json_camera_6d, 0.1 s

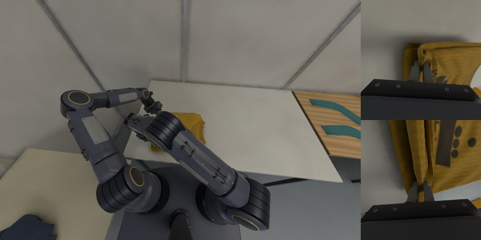R -157 128 763, 36 54 76, 93 -16 -33, 12. L -147 -33 871, 36 54 76, 93 -15 -33, 9. Base. Head 6 56. Camera 795, 0 -56 -83
{"right": {"position": [-0.157, 0.128, 0.763], "rotation": [0.055, -0.828, 0.559, 0.932, -0.157, -0.325], "gripper": 0.012}, "left": {"position": [-0.147, -0.033, 0.871], "rotation": [0.059, -0.828, 0.557, 0.932, -0.154, -0.327], "gripper": 0.009}, "base": [0.000, 0.000, 0.000], "head": [0.099, 0.979]}

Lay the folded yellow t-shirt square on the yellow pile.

{"right": {"position": [-0.158, 0.129, 0.764], "rotation": [0.055, -0.827, 0.559, 0.929, -0.163, -0.332], "gripper": 0.007}, "left": {"position": [-0.148, -0.032, 0.873], "rotation": [0.050, -0.828, 0.558, 0.929, -0.166, -0.329], "gripper": 0.004}, "base": [0.000, 0.000, 0.000], "head": [0.100, 0.979]}
